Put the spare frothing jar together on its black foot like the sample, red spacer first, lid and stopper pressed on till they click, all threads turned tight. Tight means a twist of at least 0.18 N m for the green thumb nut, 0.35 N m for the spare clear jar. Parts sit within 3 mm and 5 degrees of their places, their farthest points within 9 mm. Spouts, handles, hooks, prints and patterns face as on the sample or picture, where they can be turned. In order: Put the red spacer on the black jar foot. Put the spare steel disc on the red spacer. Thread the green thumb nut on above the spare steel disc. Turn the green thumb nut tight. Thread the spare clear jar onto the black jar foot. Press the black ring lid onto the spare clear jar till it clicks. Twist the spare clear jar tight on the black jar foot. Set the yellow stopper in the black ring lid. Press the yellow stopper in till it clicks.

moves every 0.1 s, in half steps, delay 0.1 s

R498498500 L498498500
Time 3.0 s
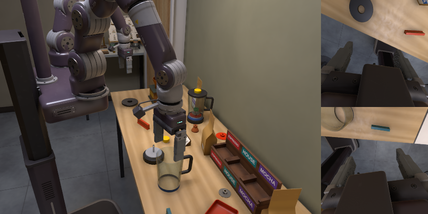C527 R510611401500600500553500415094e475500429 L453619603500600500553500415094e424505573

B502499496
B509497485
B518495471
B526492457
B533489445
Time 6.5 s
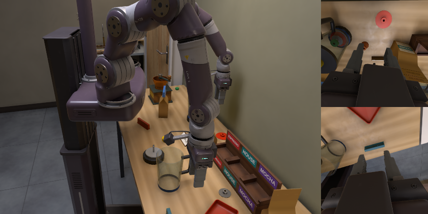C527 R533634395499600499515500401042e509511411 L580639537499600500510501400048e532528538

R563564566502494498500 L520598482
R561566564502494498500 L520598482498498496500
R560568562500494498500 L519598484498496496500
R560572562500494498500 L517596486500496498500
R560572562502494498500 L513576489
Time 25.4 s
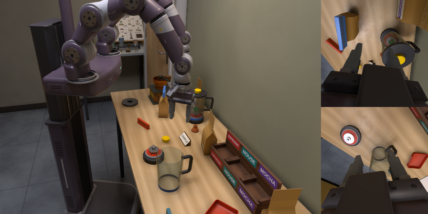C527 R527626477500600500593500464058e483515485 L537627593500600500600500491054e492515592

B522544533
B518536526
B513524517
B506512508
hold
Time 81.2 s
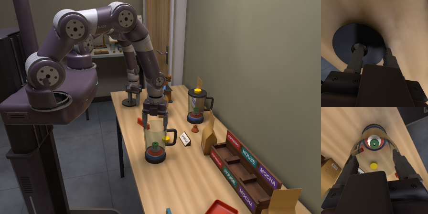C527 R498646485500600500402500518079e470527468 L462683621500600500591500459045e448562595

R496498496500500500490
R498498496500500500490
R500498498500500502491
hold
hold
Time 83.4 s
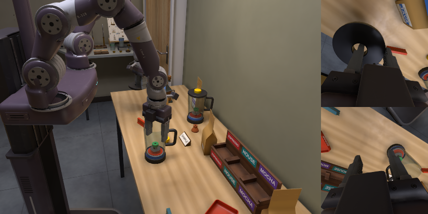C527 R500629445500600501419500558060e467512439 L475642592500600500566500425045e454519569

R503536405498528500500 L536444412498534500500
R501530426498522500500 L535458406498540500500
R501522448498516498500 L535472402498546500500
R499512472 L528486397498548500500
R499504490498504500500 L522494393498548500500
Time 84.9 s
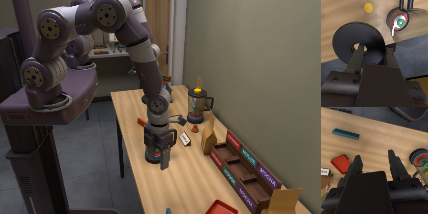C527 R502639420500600500437500578060e471519425 L494627508500600501476501403045e460509517

L506500393496524500500
L506498395498524498500
L504498415498522498500
L502498440498516500500
L501498468498510500500
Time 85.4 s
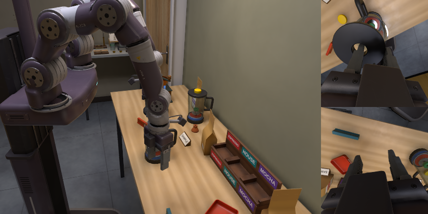C527 R502639419500600500437500578060e471519425 L496627481500600501456501410045e460513502

L499498490
hold
hold
hold
hold
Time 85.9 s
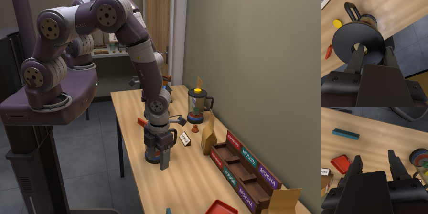C527 R502639420500600500437500578060e471519425 L497627477500600500452500412045e460514500

R498498502 L498498502
L498498504
hold
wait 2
L496514504
L495532507
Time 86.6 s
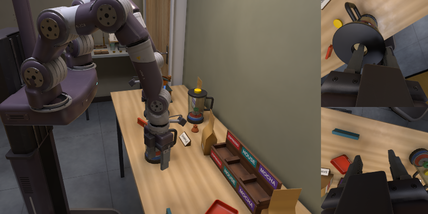C527 R502639420500600500437500578060e471519425 L497627477500600500452500412045e460514500

R498498502 L493544509
L493548509
L495538507
L494526505
L496518504
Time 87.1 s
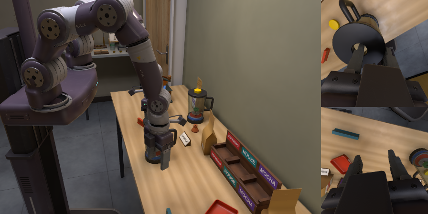C527 R502639420500600500437500578060e471519425 L496638479500600500452500412045e464521498

L496516502
L498512502
L498510502
L498506502
L498510502
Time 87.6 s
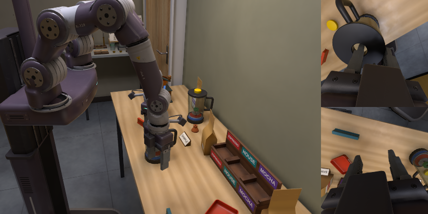C527 R502638420500600500437500578060e471519425 L496642479500600500452500412045e465524497

L498514502
L498518502
L498520502
L498524502
hold
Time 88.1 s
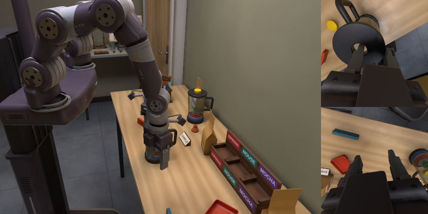C527 R501638420500600500437500578060e471519425 L495642479500600500452500412045e466525497

hold
hold
L498510504
R502498502 L498498504
L498496502
L498496502
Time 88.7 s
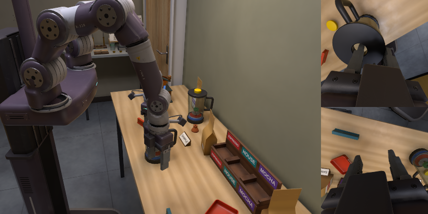C527 R502639420500600500437500578060e471519425 L496642479500600500452500412045e465524497

L496496502
hold
hold
L498498502
L498500502500500500510
L498500502500500500506
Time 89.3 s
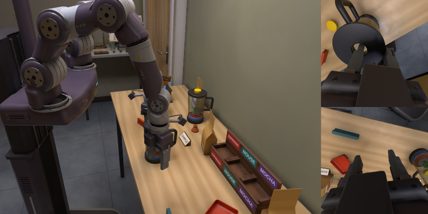C527 R502638420500600500437500578060e471519425 L496642479500600500452500412045e465524497

hold
hold
hold
hold
L496476502
L499452508500498500500
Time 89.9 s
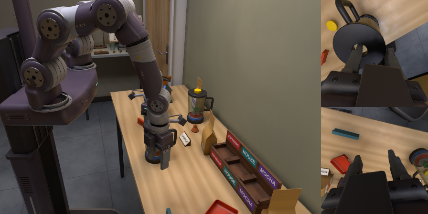C527 R502638420500600500437500578060e471519425 L496642479500600500452500412051e465524497

L511440531
L524440558500496500500
L532454579
L539472593502494500513
L542488598502494500500
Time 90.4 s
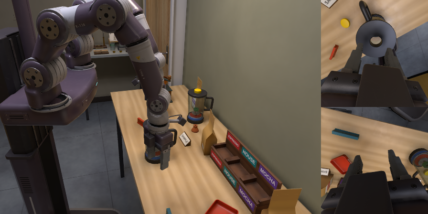C527 R502638420500600500437500578060e471519425 L500629489500600499454499411051e463514507

L542502596502494500500
L537530587502494500500
L529560571502492500500
L521582550500492500500
L513596535500494498500
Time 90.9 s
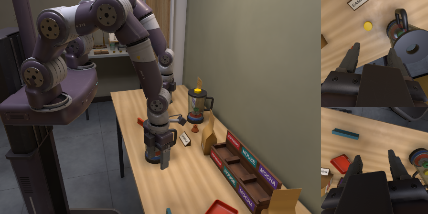C527 R502638420500600500437500578060e471519425 L511633512499600500460500408064e471519519

L508604521502496498500
L503606514502496498500
L501606508502496498500
L498600504500496498500
L498582500500496498500
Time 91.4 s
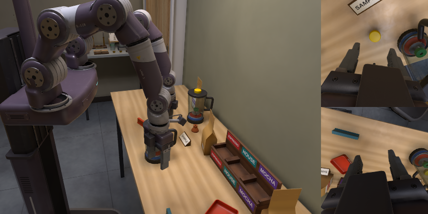C527 R502638420500600500437500578060e471519425 L513658518499600500464500407064e482541522

L498560500
L498530500
L496510500
hold
hold
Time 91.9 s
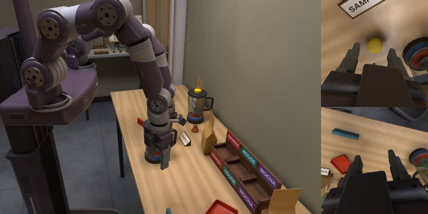C527 R502638420500600500437500578060e471519425 L513674518500600500466500406064e485552521

L496514500
L492530501
L492534501
L494530501
L496520500
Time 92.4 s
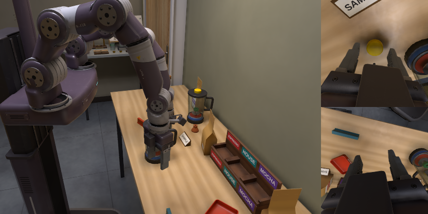C527 R502638420500600500437500578060e471519425 L512679518500600500466500406064e485557521

L496510500
L498504500
hold
hold
L500498500500498500460
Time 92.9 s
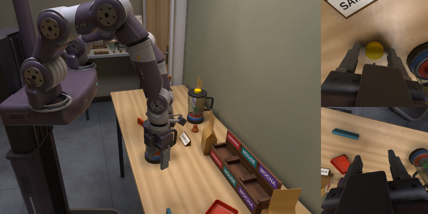C527 R502638420500600500437500578060e471519425 L512683518500600500466500406064e485560521

L498498500500498500460
L498498500500500500460
L498498500500502500490
L498498500500500500490
L498498500500500500490
